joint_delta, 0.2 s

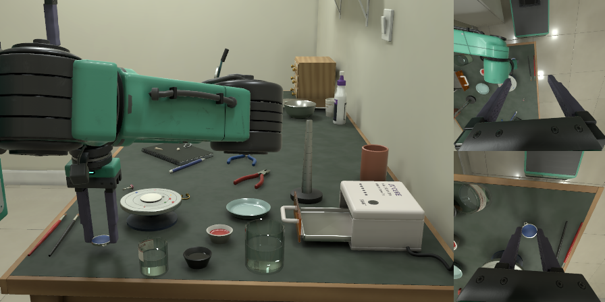R joints 72 57 -88 132 68 -85 77, 397 -139 32, 9 0 -100, 1 100 0, 32. L joints 127 11 -86 87 127 -102 82, 389 -46 330, 0 0 -100, 0 100 0, 80. Torso joints 660. Camera -402 -406 427, 96 6 -29, 6 -100 -1

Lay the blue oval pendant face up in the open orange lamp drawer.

R543558528508566481496490 L500499500499500500500500
